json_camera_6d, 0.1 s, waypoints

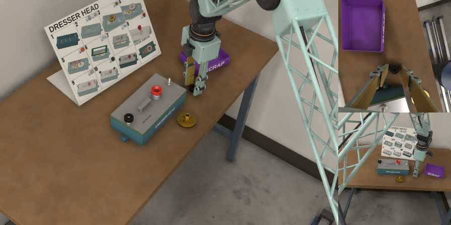R 91 -105 1738, -7 66 75, 51 67 -54, 48. Camera 1249, 7 -67 -74
{"arm": {"position": [0.091, -0.105, 1.738], "rotation": [0.858, -0.340, 0.385, 0.509, 0.670, -0.541], "gripper": 0.048}}

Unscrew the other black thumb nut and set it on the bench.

{"arm": {"position": [0.095, -0.138, 1.701], "rotation": [0.919, -0.251, 0.303, 0.389, 0.703, -0.596], "gripper": 0.048}}
